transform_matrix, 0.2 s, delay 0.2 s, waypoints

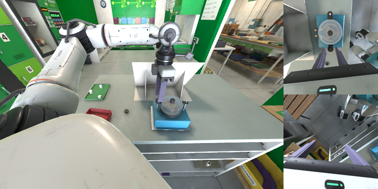R 397 -333 1138, 0 0 -100, 0 100 0, 128. L 428 271 1026, 0 0 -100, -59 -81 0, 40. Base. Head 48 39. Camera 127 64 1323, 52 58 -63, 74 -67 0
right matrix: -1.000 0.002 -0.001 0.397 0.002 1.000 0.002 -0.333 0.001 0.002 -1.000 1.138; gripper: 0.128
left matrix: 0.806 -0.591 -0.001 0.428 -0.591 -0.806 0.004 0.271 -0.003 -0.002 -1.000 1.026; gripper: 0.040
base: 0.000 0.000 0.000
head: 0.837 0.679

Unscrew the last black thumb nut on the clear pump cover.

left matrix: 0.807 -0.591 -0.001 0.429 -0.591 -0.807 0.004 0.272 -0.003 -0.002 -1.000 1.009
